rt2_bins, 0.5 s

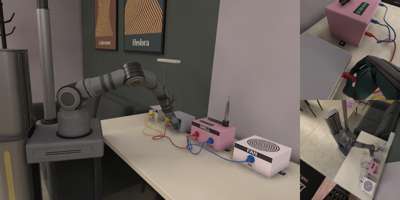R 591 163 35, 28 53 -80, 27 -84 -47, 0, tips 12 31 88, 15 49 91, 5 38 53. Base. Camera 127 -905 460, 27 93 -23, 96 -27 4

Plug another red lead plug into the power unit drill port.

0 122 124 126 128 129 128 248 124 112 137 124 146 140 128 128 128 128 128 128
